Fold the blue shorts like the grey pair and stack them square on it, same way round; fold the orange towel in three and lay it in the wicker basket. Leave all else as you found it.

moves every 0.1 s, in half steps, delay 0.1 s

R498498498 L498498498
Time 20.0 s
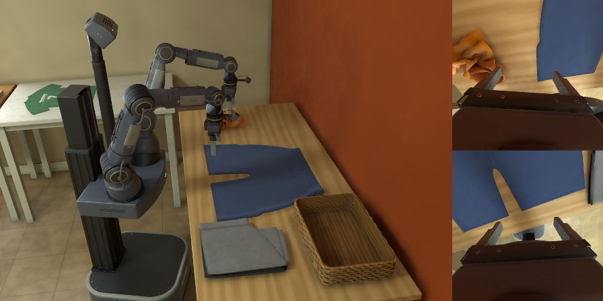C530 R485722645500600500487500401110e419648604 L501727752500600500487500401110e426649744

R496496490
R496494476500498498500
R493490459499496496500
R492486442501496496500
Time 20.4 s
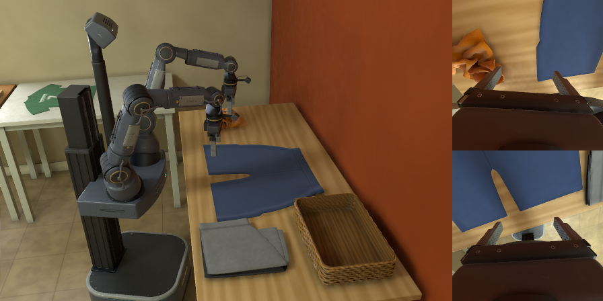C530 R484721642501600500488500401110e418647603 L502727752500600500487500401110e426649744

R490484431501494496500
R490482418499494494500
R490480417499494494500
R489478415499494494500
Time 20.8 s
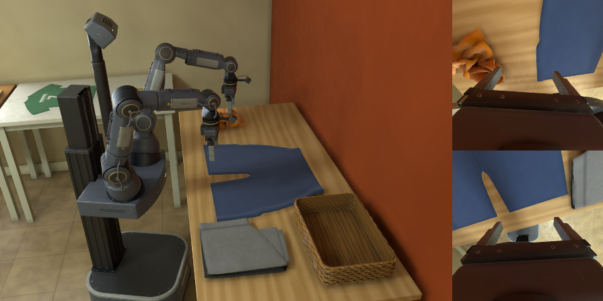C530 R483718627504600500492500400110e410646597 L501727752500600500487500401110e426649744

R488480417501492494500
R490480417499492494500
R489480415499494496500
R490480418499494496500
